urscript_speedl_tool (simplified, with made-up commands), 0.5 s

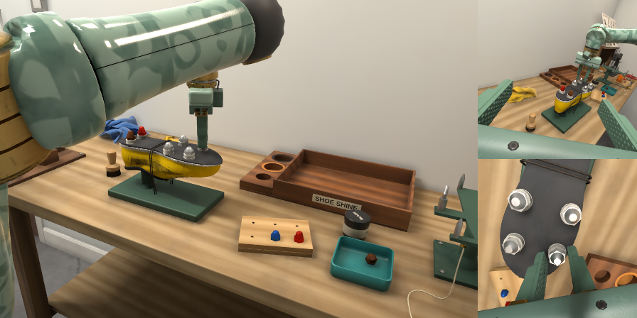R -71 272 759, 1 100 1, -5 -1 100, 27. L -528 134 794, 97 7 25, 25 1 -97, 110. Base. Camera 1189, 1 38 92, 100 -3 0

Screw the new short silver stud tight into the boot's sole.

right: speedl(in_tool([-0.001, -0.001, 0.001, -0.01, 0.00, -1.55]), a=5)
right: rq_move(248)
left: speedl(in_tool([0.000, 0.000, 0.000, 0.00, 0.00, 0.00]), a=5)
left: rq_move(0)
set_base([0.000, 0.000, 0.000])
